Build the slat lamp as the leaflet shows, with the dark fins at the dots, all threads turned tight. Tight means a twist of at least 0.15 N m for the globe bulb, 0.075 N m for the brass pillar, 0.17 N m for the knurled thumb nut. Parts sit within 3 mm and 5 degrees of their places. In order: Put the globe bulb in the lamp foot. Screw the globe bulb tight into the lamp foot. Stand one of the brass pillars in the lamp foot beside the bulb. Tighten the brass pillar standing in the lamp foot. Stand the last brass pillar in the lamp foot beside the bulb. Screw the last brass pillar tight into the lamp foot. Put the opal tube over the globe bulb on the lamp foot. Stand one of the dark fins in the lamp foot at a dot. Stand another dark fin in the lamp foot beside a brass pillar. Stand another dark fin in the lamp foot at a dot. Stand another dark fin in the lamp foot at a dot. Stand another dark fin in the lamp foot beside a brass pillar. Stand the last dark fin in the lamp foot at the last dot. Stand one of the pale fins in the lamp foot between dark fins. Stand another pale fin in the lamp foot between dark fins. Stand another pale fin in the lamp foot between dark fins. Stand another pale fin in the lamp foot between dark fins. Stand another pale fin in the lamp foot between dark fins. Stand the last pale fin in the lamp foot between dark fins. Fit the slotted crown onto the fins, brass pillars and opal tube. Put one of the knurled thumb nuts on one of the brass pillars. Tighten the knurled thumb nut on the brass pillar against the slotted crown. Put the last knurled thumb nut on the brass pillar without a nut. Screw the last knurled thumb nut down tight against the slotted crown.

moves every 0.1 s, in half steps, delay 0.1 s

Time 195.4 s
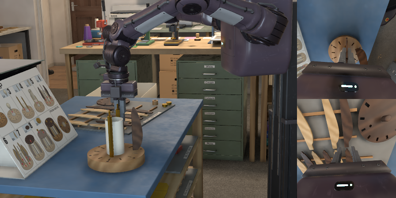C513 R463626775500600500543500590031e529532801 L475610641500600500597500474004e533508603

L504506499
hold
hold
R504502499500502500500 L504500499500500500510
R502510499 L504500499500500500505
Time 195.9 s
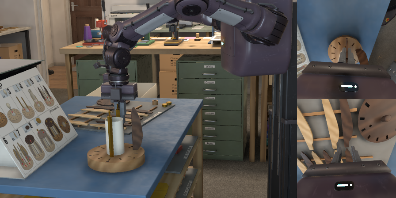C513 R463626775500600500543500590031e529532801 L475611641500600500597500474004e533509603

R502522499
R502534499
R501536498 L501498498
R502532499
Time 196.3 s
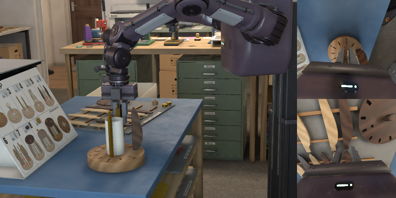C513 R463631775500600500544500590031e528534800 L476612641500600500597500474014e533509603

R502522499
R504512499500500500469
hold
hold
